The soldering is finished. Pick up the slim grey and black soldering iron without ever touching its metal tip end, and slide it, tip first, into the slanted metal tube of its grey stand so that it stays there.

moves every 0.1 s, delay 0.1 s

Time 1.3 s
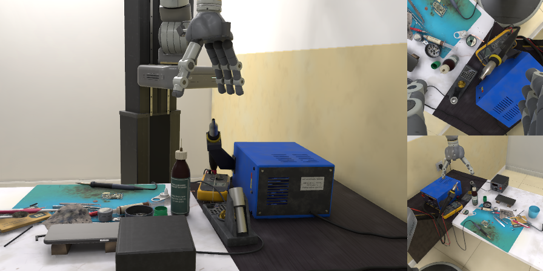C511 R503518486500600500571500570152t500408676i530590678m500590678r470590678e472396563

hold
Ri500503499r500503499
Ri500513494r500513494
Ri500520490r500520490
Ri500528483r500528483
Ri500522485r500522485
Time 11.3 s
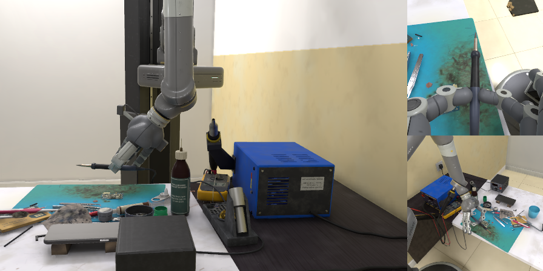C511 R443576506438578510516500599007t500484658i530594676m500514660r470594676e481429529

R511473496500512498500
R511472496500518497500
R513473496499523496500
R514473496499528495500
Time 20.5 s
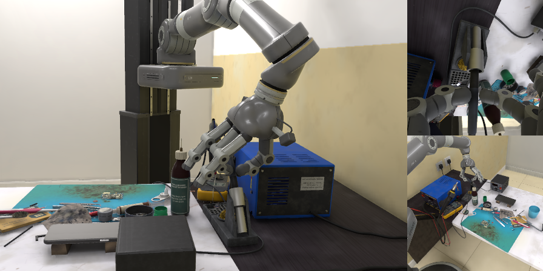C511 R518561446467592520415481450012t500481658i530594676m500517661r470594676e514466522

Ri500517491r500517491
Ri500516490r500516490
Rt500498500i500513490r500513490
Ri500510492r500510492
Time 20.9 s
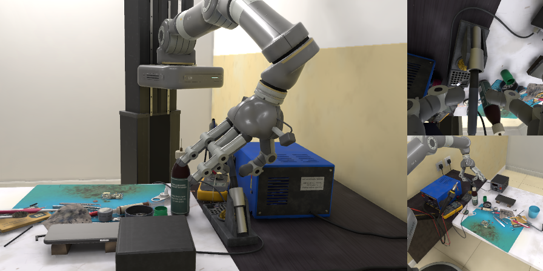C511 R518561446467592520415481450030t500472658i530612667m500526660r470612667e514466522

Ri500508493r500508493
R501499499
R502497498500500499500i500503497r500503497
R503494497499500498500
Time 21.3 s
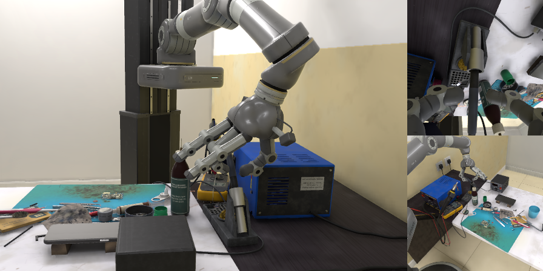C511 R518561445467592520415481450031t500472658i530623658m500526660r470623658e514466522

R505490496498500496500
R507485494497500495500
R507479492496500494500
R508475492496500493500
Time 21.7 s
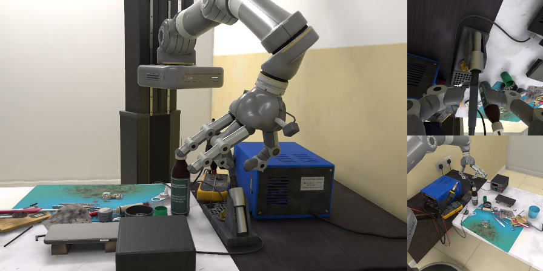C511 R520557443472595517414484451031t500472658i530624657m500526660r470624657e513462522

R507473493496500492500
R505475495496500492500
R503479497496500494500
R502484499497500496500
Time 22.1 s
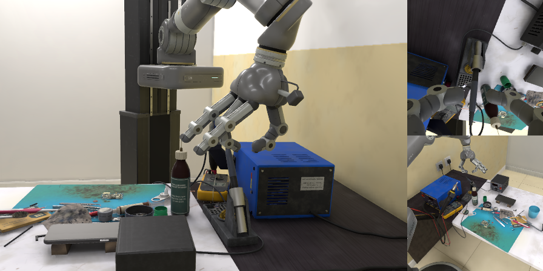C511 R523544440484598510413491452031t500472658i530624657m500526660r470624657e509448525

R501490499
R500495500500501499500
R500498500
hold
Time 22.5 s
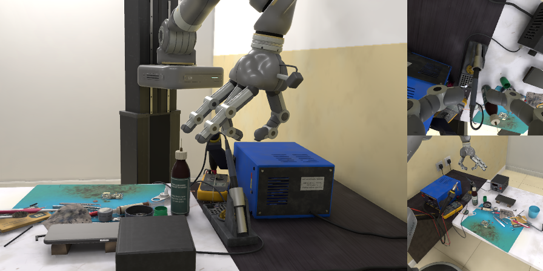C511 R524541439487599508412492452031t500472658i530624657m500526660r470624657e508445526

hold
hold
hold
hold
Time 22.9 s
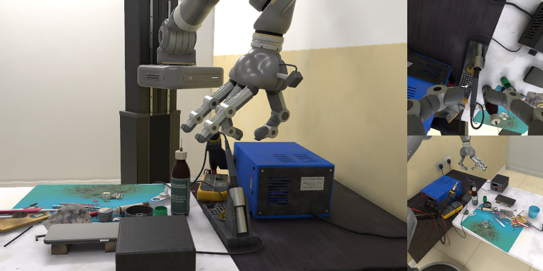C511 R524540439487599508412493453031t500472658i530624657m500526660r470624657e508445526

hold
hold
hold
hold
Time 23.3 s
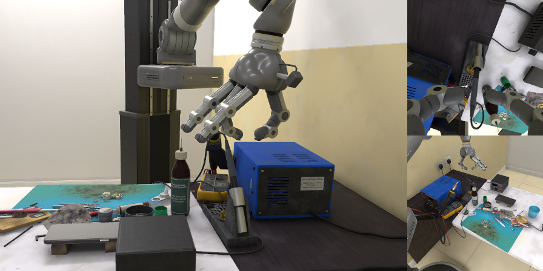C511 R524540439487599508412493453031t500472658i530624657m500526660r470624657e508445526

done
